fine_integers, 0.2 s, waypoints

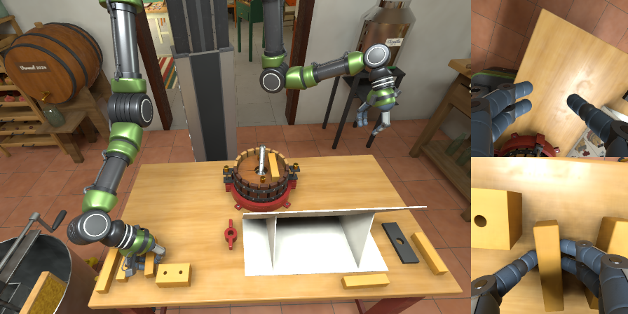R 549 -330 30, 0 1 -100, -9 -100 -1, 22, tips 0 -20 146, 12 19 147, -12 19 147. L 382 499 214, 0 0 -100, 100 8 0, 40, tips 0 29 146, 12 -27 147, -12 -28 147. Base. Camera 916 -142 730, -71 18 -68, 28 96 -3
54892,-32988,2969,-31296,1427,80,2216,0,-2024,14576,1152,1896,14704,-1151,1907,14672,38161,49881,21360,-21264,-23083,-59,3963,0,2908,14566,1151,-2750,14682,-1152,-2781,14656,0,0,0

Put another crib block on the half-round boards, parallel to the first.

54856,-32939,3339,-31295,1425,84,482,0,684,13171,1151,-297,13758,-1151,-49,13823,38165,49884,21361,-21264,-23083,-51,4004,0,2932,14570,1152,-2783,14689,-1152,-2773,14674,5,-5,-4
